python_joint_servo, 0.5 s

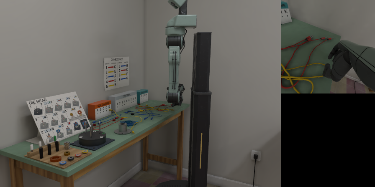R joints 101 -8 108 8 -59 20, 51 -465 32, 31 -14 -94, -43 -90 -1, 11, tips 22 36 129, 23 77 131, 8 53 89, -13 49 79. Torso joints 778. Base. Camera 193 1939 586, 7 -98 -18, -100 -7 0
arm.servo_j([1.769, -0.147, 1.880, 0.133, -1.030, 0.343])
arm.gripper.move(0.011)
arm.move_thumb(0.022, 0.036, 0.129)
arm.move_index(0.023, 0.077, 0.131)
arm.move_middle(0.008, 0.053, 0.089)
arm.move_ring(-0.013, 0.049, 0.079)
torso.move(0.778)
base.move(0.000, 0.000, 0.000)

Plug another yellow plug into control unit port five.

arm.servo_j([1.725, -0.136, 1.762, 0.107, -0.916, 0.380])
arm.gripper.move(0.010)
arm.move_thumb(0.022, 0.036, 0.128)
base.move(0.000, 0.000, 0.001)
